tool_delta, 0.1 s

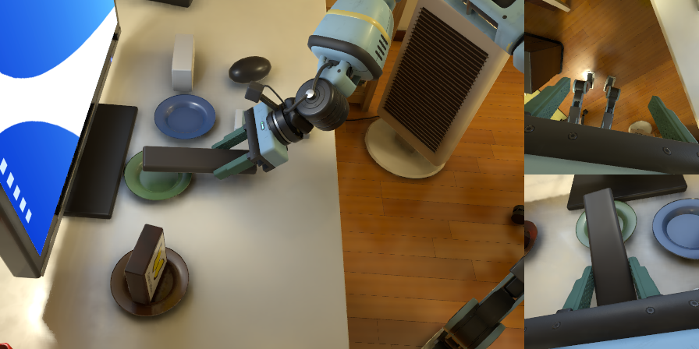R -12 722 577, -77 63 -10, -12 2 99, 47. L 385 477 146, 0 100 0, -68 0 73, 110. Camera 764, 7 79 60, 100 -9 0

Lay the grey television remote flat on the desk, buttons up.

R519501472499488507490 L500500500
